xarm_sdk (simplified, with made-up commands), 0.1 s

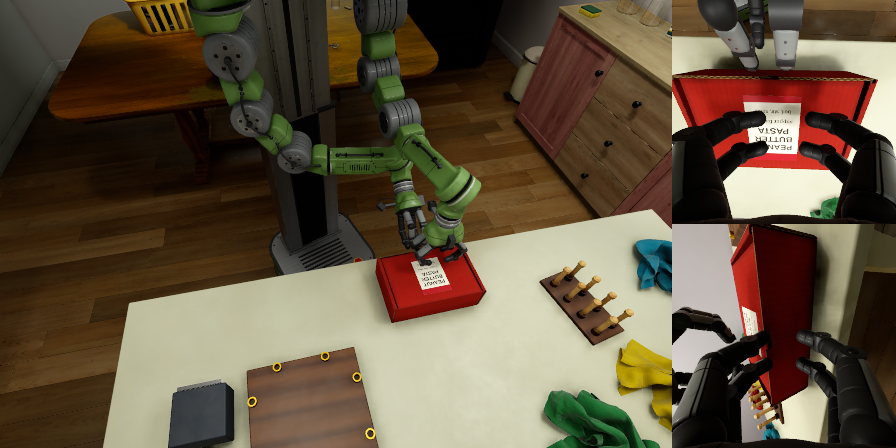R 491 93 73, 83 -26 -50, -47 16 -87, 29, tips 18 -23 146, 18 22 147, -18 22 147, -18 -22 146. L 577 84 113, 6 -5 -100, 31 95 -3, 38, tips 18 28 132, 18 -26 131, -18 -25 131, -18 25 131. Base. Camera 905 -378 929, -55 28 -79, 49 87 -3
right.set_servo_cartesian([491.2, 92.7, 72.6, -119.8, 0.3, -107.9])
right.set_gripper_position(194)
right.move_thumb(18.2, -22.6, 146.5)
right.move_index(18.4, 22.3, 146.7)
right.move_middle(-18.4, 22.0, 146.8)
right.move_ring(-18.4, -22.0, 146.4)
left.set_servo_cartesian([577.1, 84.1, 112.8, -178.3, 3.9, 161.9])
left.set_gripper_position(258)
left.move_thumb(18.4, 28.3, 132.0)
left.move_index(18.4, -26.0, 130.7)
left.move_middle(-18.4, -25.1, 130.7)
left.move_ring(-18.4, 24.9, 130.7)
base.move(0.0, 0.0, 0.0)

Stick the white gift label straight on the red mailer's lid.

right.set_servo_cartesian([478.5, 74.7, 92.0, -119.8, 1.8, -108.9])
right.set_gripper_position(202)
right.move_thumb(18.2, -23.1, 146.4)
right.move_index(18.4, 23.2, 146.7)
right.move_middle(-18.4, 22.6, 146.7)
right.move_ring(-18.4, -22.5, 146.4)
left.set_servo_cartesian([597.7, 123.6, 133.1, -176.6, 3.8, 162.0])
left.set_gripper_position(239)
left.move_thumb(18.4, 26.0, 130.5)
left.move_index(18.4, -25.5, 130.7)
left.move_middle(-18.4, -25.1, 130.5)
left.move_ring(-18.4, 25.0, 130.6)
base.move(0.1, -0.1, 0.0)
